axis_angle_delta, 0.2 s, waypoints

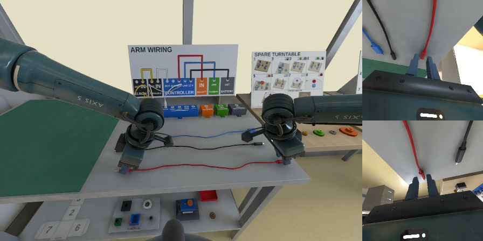R 376 -349 29, -1 -48 -88, 100 -1 0, 21. L 367 154 30, 0 48 -88, -100 -1 -1, 21. Base. Camera 117 -4 377, 81 -4 -59, -5 -100 0

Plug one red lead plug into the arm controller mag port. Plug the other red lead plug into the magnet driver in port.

right position: 0.0 0.0 -1.8; rotation: 0.05 0.14 0.99 0.5
left position: 0.0 0.0 -1.8; rotation: -0.87 -0.44 0.23 0.5
base: 0.0 0.0 0.0
